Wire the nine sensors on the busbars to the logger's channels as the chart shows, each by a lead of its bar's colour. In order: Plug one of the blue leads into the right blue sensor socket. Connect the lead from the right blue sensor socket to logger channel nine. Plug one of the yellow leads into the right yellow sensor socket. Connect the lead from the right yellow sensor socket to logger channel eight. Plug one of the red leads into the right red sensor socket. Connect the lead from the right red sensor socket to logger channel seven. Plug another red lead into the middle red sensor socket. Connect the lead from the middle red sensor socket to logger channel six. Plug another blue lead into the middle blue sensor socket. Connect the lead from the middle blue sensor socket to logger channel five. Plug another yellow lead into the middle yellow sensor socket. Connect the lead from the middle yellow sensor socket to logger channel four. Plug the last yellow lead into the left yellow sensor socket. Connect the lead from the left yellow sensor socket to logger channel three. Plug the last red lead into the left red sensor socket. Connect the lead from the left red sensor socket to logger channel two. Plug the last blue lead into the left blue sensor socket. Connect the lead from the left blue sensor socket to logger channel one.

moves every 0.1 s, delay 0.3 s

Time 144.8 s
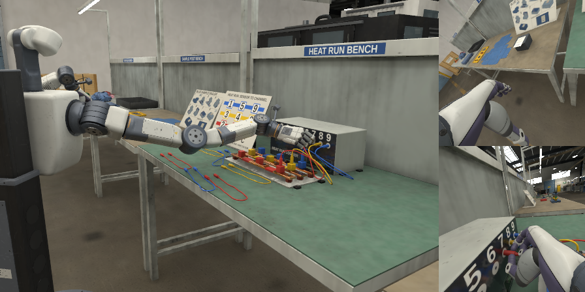C513 R597580596578559523546471416002t517535606i518560608m506544571r490540562l478540555e476569565 L332562680500600500484500401096t515512623i521394624m504394625r487393622l472396602e254545636

R475484493499497501500i500500501r499501503
R466486490497493503500r500500501e494536464
R460493487496490504500r500500498l500500501e486542467
R456500484495487505500e482542465
R452505480493484507500r500500498
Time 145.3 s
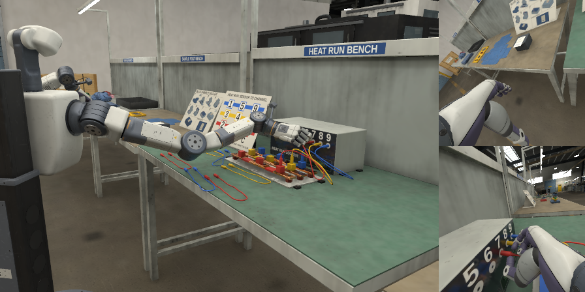C513 R590576594576560524549471418007t518532606i518563608m506543574r490540569l478540558e475579554 L332562680500600500484500401096t515512623i521394624m504394625r487393622l472396602e254546636

R445509477491480508500
R442511475489477509500
R441511475488475510500e474526455
R441510476488474511500e476518457
R441511477488473511500e477514461
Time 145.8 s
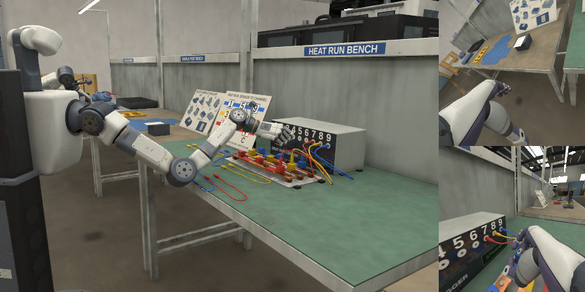C513 R564578585560571535573469439006t518532606i518563608m506543574r490540566l478540559e464599534 L332562680500600500484500401096t515512623i521394624m504394625r487393622l472396602e253545636

R441511477488473511500e477510465
R441512478488473511500e478507468
R441512478489474511500e479505470
R441512478489475511500
R441512477489476511500
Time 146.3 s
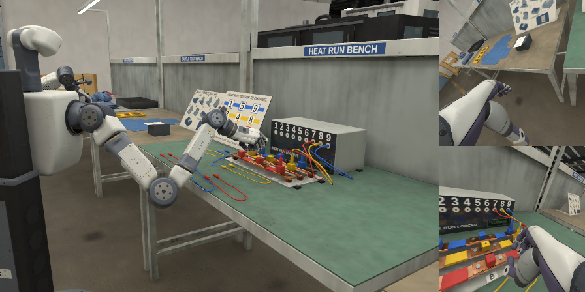C513 R533584573529588539596475484006t518532606i518563608m506543574r490540566l478540559e452606514 L332562680500600500484500401096t515512623i521394624m504394625r487393622l472396602e253545636

R442512478490477510500e478502475
R447514480492481508500e475497467
R454516483494485507500e473492461
R468520488496489505500e473492465
R481521493498494503500e476497479
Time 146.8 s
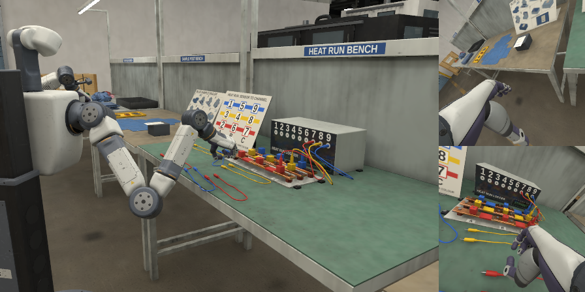C513 R502590562500596527596492528006t518532606i518563608m506543574r490540566l478540559e440608500 L332562680500600500484500401096t515512623i521394624m504394625r487393622l472396602e254545636

R492515497499497502500
hold
R500501500
hold
hold
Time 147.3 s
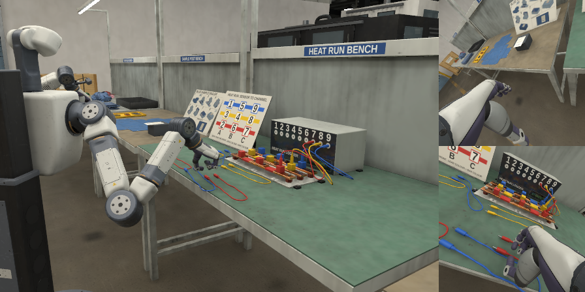C513 R489598557491597521591500541006t518532606i518563608m506543574r490540566l478540559e431606490 L332562680500600500484500401096t515512623i521394624m504394625r487393622l472396602e254546636

R502507507
R504515513501499500500
R504520514501498501500
R503520511
R501517506500499500500
R500513502
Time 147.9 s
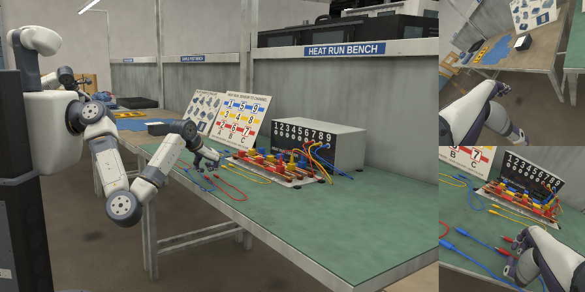C513 R490602560490597522591500542006t518532606i518563608m506543574r490540566l478540559e430608491 L332562680500600500484500401096t515512623i521394624m504394625r487393622l472396602e254546636

R500508500
hold
hold
Rt499499502
hold
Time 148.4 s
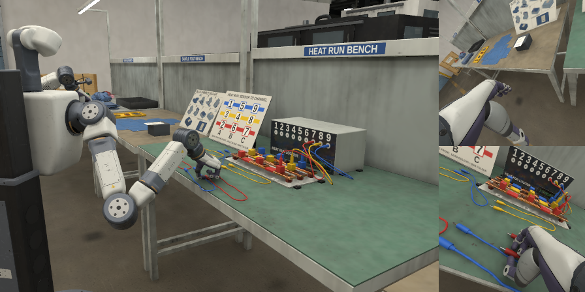C513 R491609562490597522590500543006t518532605i518563608m506543574r490540566l478540559e427610492 L332562680500600500484500401096t515512623i521394624m504394625r487393622l472396602e254545636

hold
hold
Rt499499502
Rt499504501i500495499
Rt500504501i500495500
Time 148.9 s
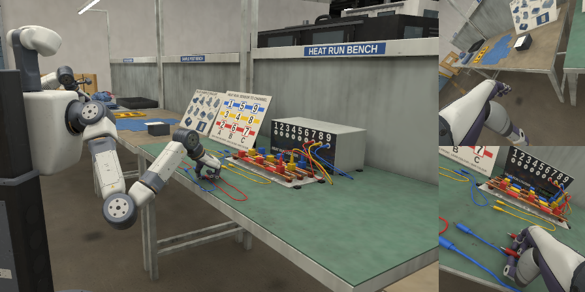C513 R491609562490597522590500543006t518532605i518563608m506543574r490540566l478540559e427610492 L332562680500600500484500401096t515512623i521394624m504394625r487393622l472396602e254546636

Ri500495500
Rt500498501i500499500
Rt500500499i501497498m500500499r500500499
Rt500503499i501495497m500500497r500500497l501500498
Rt500504499i501494497
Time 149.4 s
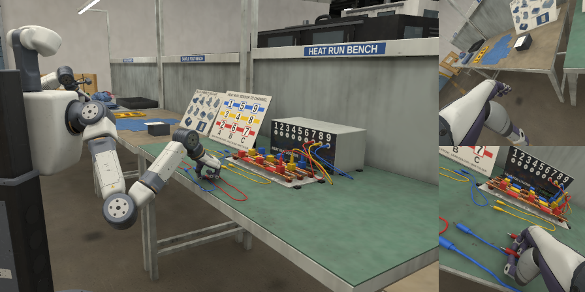C513 R491609562490597522590500543001t518535606i518559609m506543574r490540566l478540559e427610492 L332562680500600500484500401096t515512623i521394624m504394625r487393622l472396602e254546636

Rm500500497r500500497l501501497
Rt500505499m500500497r500500497
Rm500500497r500500497l501500498
Rm500500497r500500497l500500498
R501499501m500500497r500500497l500500498
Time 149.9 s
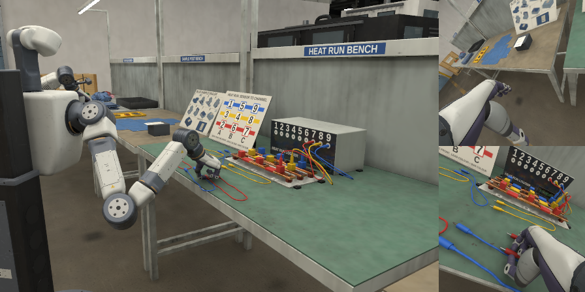C513 R491609562490597522590500543001t518535605i519557607m507544570r490540563l479540557e427610492 L332562680500600500484500401096t515512623i521394624m504394625r487393622l472396602e254546636

R506484503498499498500i501495498m500500497l500500498
R513469507494497495500m500500497r500501497l500501498
R525464513488493489500l500501498
R535469518482490484500t501505498m500501498l500501498
R539476520478489480500i501495498r500501499
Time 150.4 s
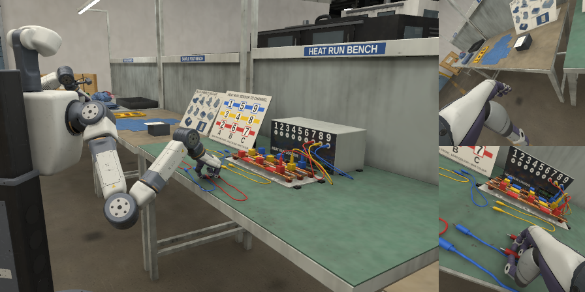C513 R492605563492598520590499544000t517535606i519557607m507544566r490540559l479540553e435606492 L332562680500600500484500401096t515512623i521394624m504394625r487393622l472396602e254546636

R537482520478489479500
R535485519478488479500
R533487518478488479500r499502499
R533487518478488479500
R533487518479488479500e523466510
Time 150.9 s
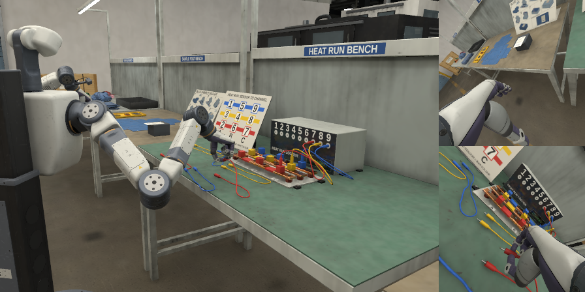C513 R511591571521597488579491561000t518535606i519557608m507545563r490541556l478542551e458587496 L332562680500600500484500401096t515512623i521394624m504394625r487393622l472396602e254546636

R535487519479488479500e520471511
R536487519479488479500e517480516
R537489519480489481500e515484517
R536493518482491483500e513484515
R529503514488493488500e509487511
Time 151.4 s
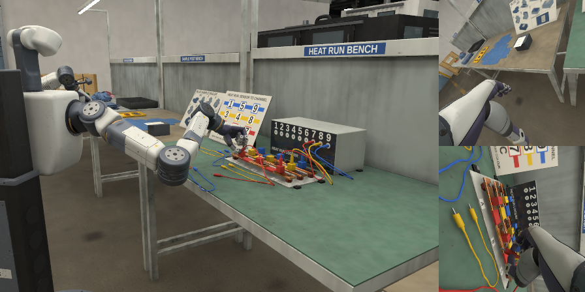C513 R530583580558572462560493579000t518535606i519557608m507545563r490543556l478542551e470572503 L332562680500600500484500401096t515512623i521394624m504394625r487393622l472396602e254545636

R519511509493495493500
R509511503497498497500
R503505501
hold
hold
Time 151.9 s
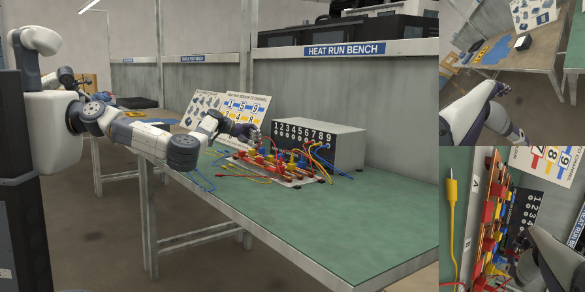C513 R545583587577547457549500587000t518535606i519557608m507545563r490543556l478542551e475566508 L332562680500600500484500401096t515512623i521394624m504394625r487393622l472396602e254545636

hold
hold
hold
hold
hold
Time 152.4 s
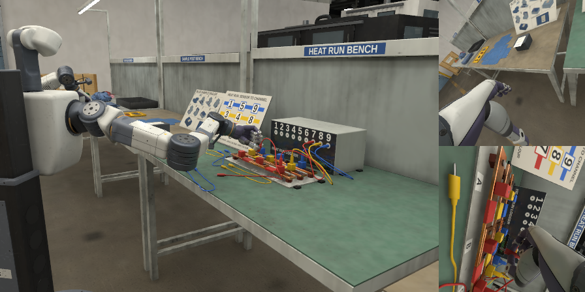C513 R545583587577547457549500587000t518535606i519557608m507545563r490543556l478542551e475567508 L332562680500600500484500401096t515512623i521394624m504394625r487393622l472396602e254545636

hold
hold
hold
hold
R503502498501500499500
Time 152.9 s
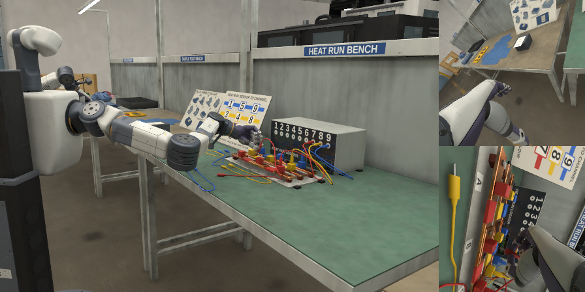C513 R545583587577547457549500587000t518535606i519557608m507545563r490543556l478542551e475567508 L332562680500600500484500401096t515512623i521394624m504394625r487393622l472396602e254545636

R505504497502500499500
R506506496503500499500
R506506497503500498500
R504505498
R501504500
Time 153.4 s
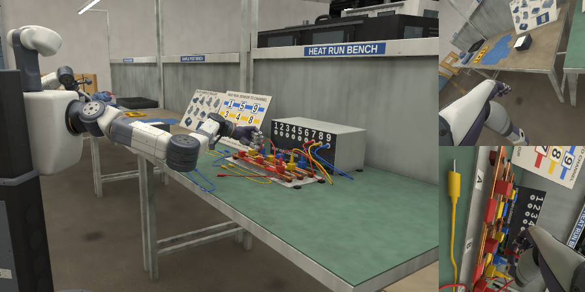C513 R547584586577547458549498587000t518535606i519557608m507545563r490543556l478542551e474568507 L332562680500600500484500401096t515512623i521394624m504394625r487393622l472396602e254545636

R499503500
R499503500
R498502501
R497501502
R496501502
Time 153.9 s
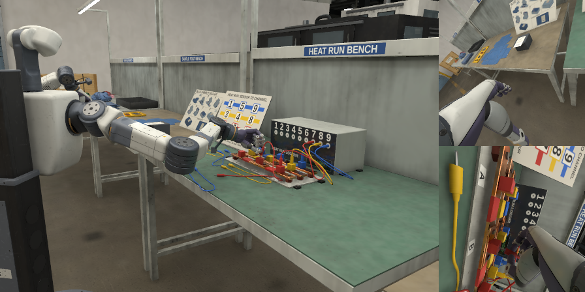C513 R548586586578547459549495587000t518535606i519557608m507545563r490543556l478542551e473569506 L332562680500600500484500401096t515512623i521394624m504394625r487393622l472396602e254545636

R497501502
R497501502
R497501502
hold
hold
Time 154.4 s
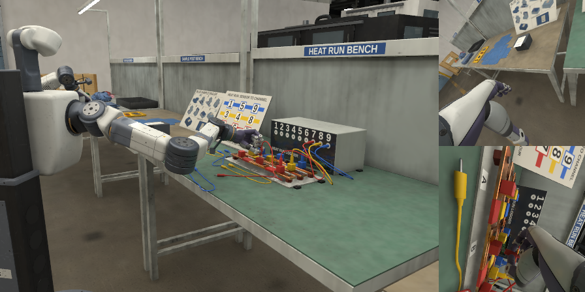C513 R546587586578547458549496587000t518535606i519557608m507545563r490543556l478542551e473569507 L332562680500600500484500401096t515512623i521394624m504394625r487393622l472396602e254545636

R500500500
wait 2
R500502500t501511495i502489494m500500501r500500501l501500501
R499505500t502519489i503482488r500499502
R499508500t503524485i504478483r500500501
R500509500i503477482
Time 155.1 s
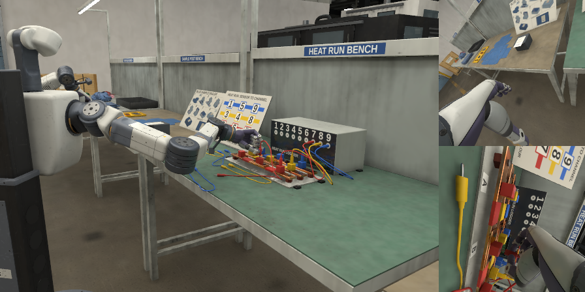C513 R546587587578547459549495587000t518535606i520557608m507545563r490543556l478542551e473569507 L332562680500600500484500401096t515512623i521394624m504394625r487393622l472396602e254545636

R501509499499499501500m500500499r500501499l500500499
R500508499500497501500t506523484
R500509499500496500500
R501510499499495500500
R501511499499494501500
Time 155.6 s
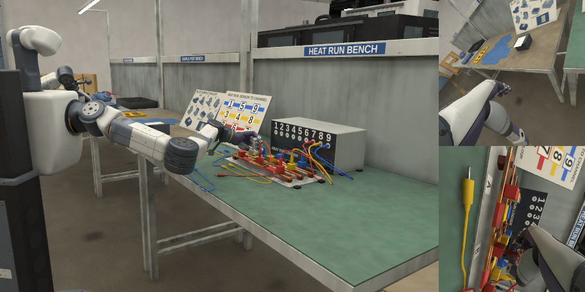C513 R545589587579547460547495588000t516536606i519557608m507545563r490543557l478542551e473570506 L332562680500600500484500401096t515512623i521394624m504394625r487393622l472396602e254545636

R501511499499493501500
R501510499500493501500
R501508499500494501500
R501509499499494501500
R501509500499495501500t506522485i506476480r500500499
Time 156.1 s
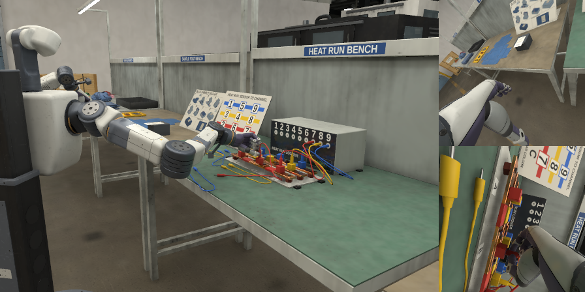C513 R545590587583546468539495592000t515537606i518557609m507545563r490543556l478542551e471571503 L332562680500600500484500401096t515512623i521394624m504394625r487393622l472396602e254546636

R501510500
R501510500500498501500
hold
R501511500499499501500t506523485i506477482
hold
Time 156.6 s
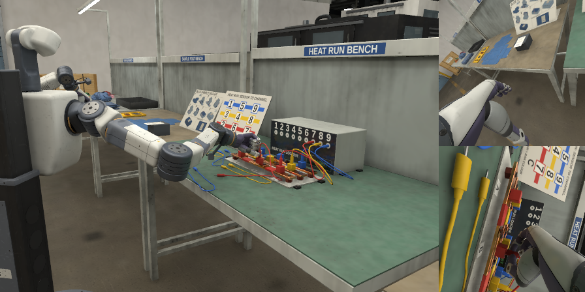C513 R545590587585547474531495595000t515537605i518557609m507545563r490543556l478542551e469572500 L332562680500600500484500401096t515512623i521394624m504394625r487393622l472396602e254546636

hold
R502500501t503512493i503487492e499505502
R502498501t501500500i500499500e498510503
R501498501t500498500i500502500e498508503
Rt499496500i499505500
Rt499496501
